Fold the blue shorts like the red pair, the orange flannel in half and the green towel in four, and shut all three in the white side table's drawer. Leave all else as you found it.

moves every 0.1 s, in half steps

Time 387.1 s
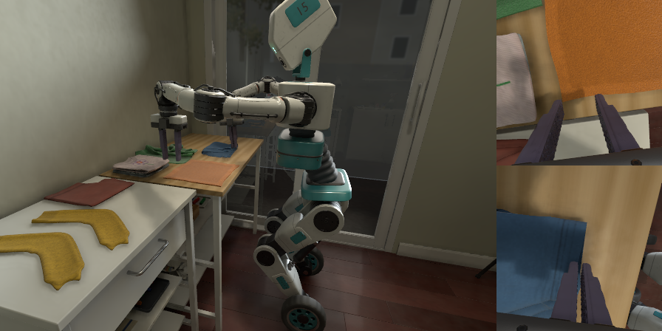C520 R487595585510599498597489477006e533511638 L430581481500600500597500477047e478520424

R520472486503500507500e515476505
R514456482502500510500e514474503
R510446481502500510500e513472501
R506446483501500508503
R500460483502500506500
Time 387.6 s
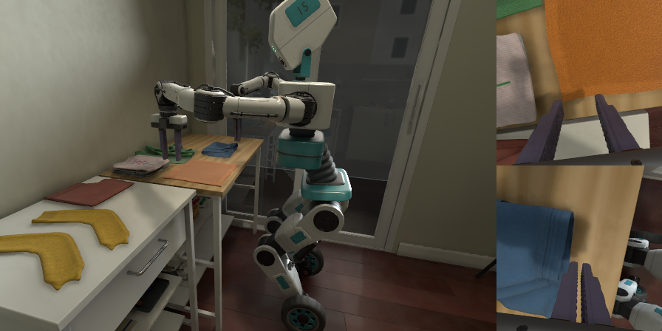C520 R491583580501600500597499477006e536504638 L430581481500600500597500477047e478520424

R493478483501500502504
R485488478 L500500500
R479490474500500500503
R478490470
R473492465
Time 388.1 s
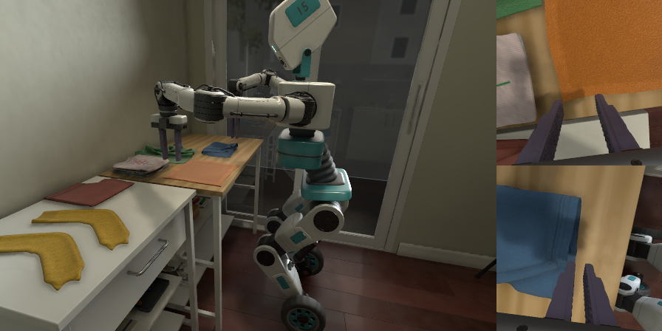C520 R486579574500600501597500477013e531501633 L430581481500600500597500477047e478520424

R468492461
R464494458500500500505
R463494456
R461494455e466492457
R460496453e467492455
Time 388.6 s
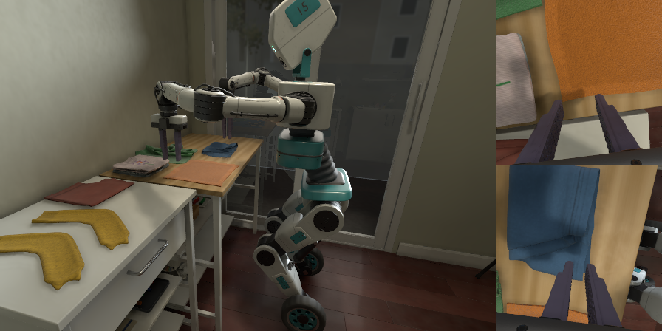C520 R477577563501600501597500477018e520500622 L430581481500600500597500477047e478520424

R460496453499500503505
R459496456
R459498456
R462500457
R463500461500500500506
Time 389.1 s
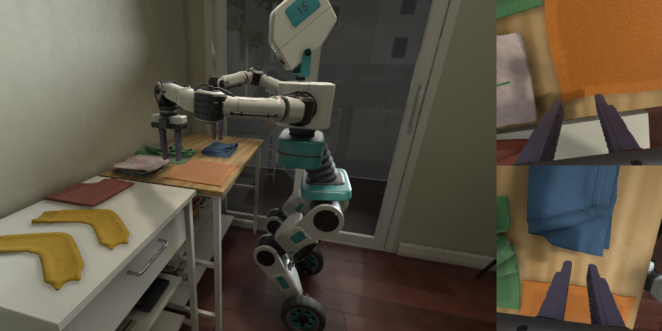C520 R465576551500600501597500477023e511500609 L430581481500600500597500477047e478520424

R465500465
R465504466498500501504
R465508466
R466512468501500502505
R466516468
